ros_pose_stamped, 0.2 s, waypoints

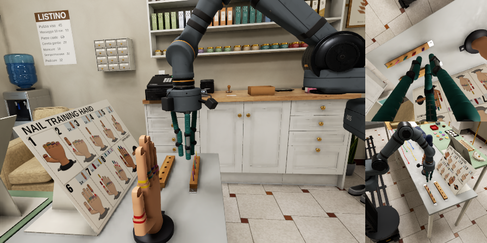R 577 -9 876, -1 0 -100, -42 91 0, 25. Base. Camera 409 575 1127, 28 -93 -24, -96 -28 -4
pose: {position: {x: 0.5767, y: -0.0094, z: 0.8757}, orientation: {x: 0.218, y: -0.976, z: 0.000, w: 0.003}}
gripper: {position: 0.0248}
base: {forward: 0.0000, left: 0.0000, turn_left: 0.000}

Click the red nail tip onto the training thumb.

pose: {position: {x: 0.5693, y: -0.0406, z: 0.8487}, orientation: {x: 0.145, y: -0.989, z: 0.000, w: 0.003}}
